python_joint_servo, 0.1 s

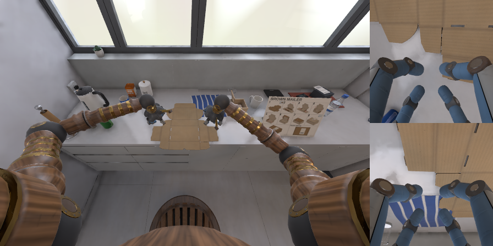R joints 52 52 -86 111 37 -92 5, 711 -197 116, 37 0 -93, 66 70 26, 48, tips 0 -35 178, 33 0 177, 0 33 177, -33 0 177. L joints 52 71 -100 111 49 -77 108, 716 201 116, 37 -1 -93, -66 -70 -26, 44, tips 0 33 177, 31 0 177, 0 -31 177, -32 0 176. Torso joints 389. Base. Head 0 52. Camera 113 0 826, 62 0 -79, 0 -100 0
right.servo_j([0.916, 0.899, -1.500, 1.942, 0.648, -1.606, 0.085])
right.gripper.move(0.048)
right.move_thumb(0.000, -0.035, 0.178)
right.move_index(0.033, 0.000, 0.177)
right.move_middle(0.000, 0.033, 0.177)
right.move_ring(-0.033, 0.000, 0.177)
left.servo_j([0.899, 1.237, -1.748, 1.930, 0.855, -1.345, 1.889])
left.gripper.move(0.044)
left.move_thumb(0.000, 0.033, 0.177)
left.move_index(0.031, 0.000, 0.177)
left.move_middle(0.000, -0.031, 0.177)
left.move_ring(-0.032, 0.000, 0.176)
torso.move(0.389)
base.move(0.000, 0.000, 0.000)
head.move(-0.001, 0.900)

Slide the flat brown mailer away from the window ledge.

right.servo_j([0.922, 0.890, -1.510, 1.898, 0.635, -1.562, 0.057])
right.gripper.move(0.045)
right.move_thumb(0.000, -0.033, 0.178)
right.move_index(0.031, 0.000, 0.178)
right.move_middle(0.000, 0.031, 0.178)
right.move_ring(-0.031, 0.000, 0.178)
left.servo_j([0.897, 1.230, -1.766, 1.884, 0.845, -1.303, 1.868])
left.gripper.move(0.045)
left.move_thumb(0.000, 0.035, 0.178)
left.move_index(0.034, 0.000, 0.179)
left.move_middle(0.000, -0.034, 0.179)
left.move_ring(-0.036, 0.000, 0.178)
